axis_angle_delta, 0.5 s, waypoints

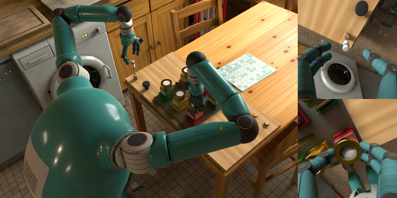R 460 -101 864, 0 0 -100, -46 -89 0, 46, tips 0 -32 145, 12 31 147, -12 31 146. L 417 306 910, -1 1 -100, -91 -41 1, 62, tips 0 40 145, 12 -39 146, -12 -40 147. Base. Camera -91 -668 1747, 35 60 -73, 79 -60 -11

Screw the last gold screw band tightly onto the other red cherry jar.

right position: 0.2 -0.1 -0.4; rotation: -0.01 -0.01 -1.00 35.3; gripper: 3.1; thumb: 0.0 2.0 -0.6; index: 0.0 -1.6 -0.4; middle: 0.0 -1.6 -0.4
left position: 0.0 0.0 0.1; gripper: 6.3; thumb: 0.0 0.1 0.0; index: 0.0 0.0 0.0; middle: 0.0 -0.1 0.0
base: 0.0 0.0 0.0
